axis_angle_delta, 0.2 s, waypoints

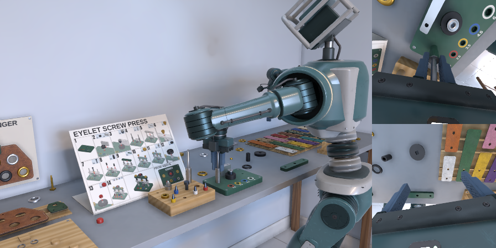R 352 -339 193, -1 -1 -100, 0 -100 1, 110. L 368 172 82, 0 1 -100, -100 -4 0, 21. Base. Camera -272 1241 540, 58 -78 -22, -81 -59 -3

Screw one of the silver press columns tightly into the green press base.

right position: 0.0 0.0 0.0
left position: 0.0 0.0 0.0; rotation: 0.00 0.00 -1.00 6.7; gripper: 0.0
base: 0.0 0.0 0.0
